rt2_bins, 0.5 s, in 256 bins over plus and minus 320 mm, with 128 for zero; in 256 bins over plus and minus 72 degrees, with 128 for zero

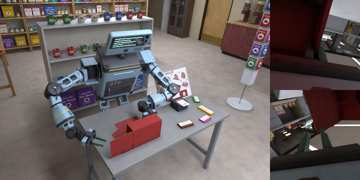R 597 -315 133, 65 75 -11, -75 66 9, 30. L 535 119 102, 98 12 -14, -12 99 0, 9. Base. Camera 1467 -546 1014, -78 39 -49, 43 90 4

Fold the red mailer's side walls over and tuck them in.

0 132 122 126 122 123 134 186 128 128 128 128 128 128 255 128 128 128
